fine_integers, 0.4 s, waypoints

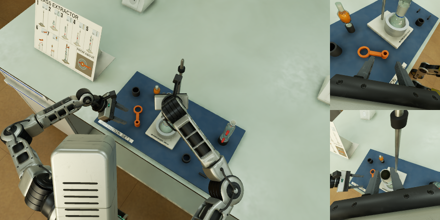R 552 85 332, 57 39 -72, 57 -82 0, 27. L 480 267 95, 34 -60 -72, -87 -49 -1, 54. Camera 81 -161 1193, 42 23 -88, 53 -85 3
55213,8503,33214,-26035,-8066,-10453,2687,47966,26673,9457,22503,-13225,9121,5410

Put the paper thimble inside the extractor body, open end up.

55199,8497,29596,-26031,-8070,-10448,2401,47966,26670,9480,22502,-13226,9122,5409
